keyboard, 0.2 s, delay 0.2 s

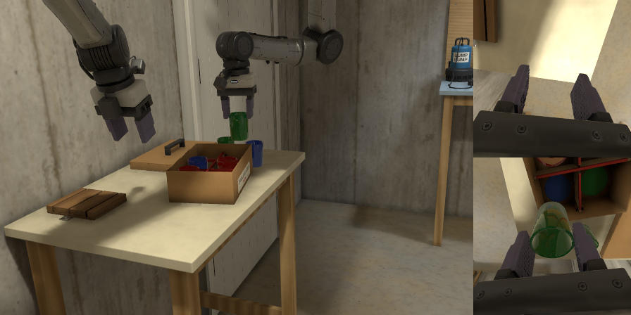R -9 253 1222, 0 100 0, -98 0 21, 51. L -213 212 894, 13 95 28, 91 0 -41, 55. Base. Camera 426, -2 29 96, 100 5 0

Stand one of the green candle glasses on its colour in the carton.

R> a14 f2 s44 x4
